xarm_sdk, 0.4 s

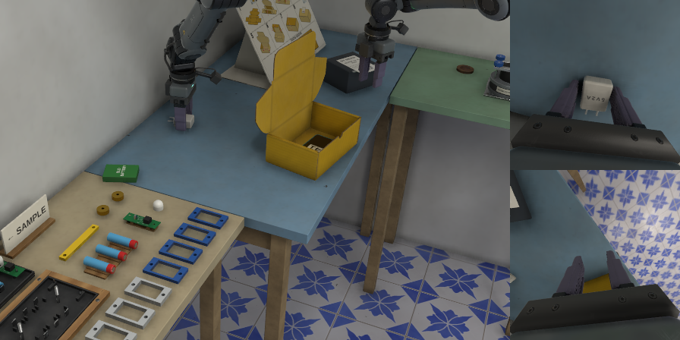R 400 -170 130, 0 0 -100, -89 -46 0, 40. L 462 337 13, 0 0 -100, -92 39 0, 56. Base. Camera -1153 559 913, 81 -22 -54, -23 -97 4
right.set_servo_cartesian([399.8, -170.1, 130.2, -180.0, -0.1, -62.7])
right.set_gripper_position(361)
left.set_servo_cartesian([462.3, 336.5, 13.4, -180.0, -0.1, -112.8])
left.set_gripper_position(502)
base.move(0.0, 0.0, 0.0)

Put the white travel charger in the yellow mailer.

left.set_servo_cartesian([462.3, 336.5, 18.9, -180.0, -0.1, -112.8])
left.set_gripper_position(300)
base.move(0.1, 0.0, 0.0)
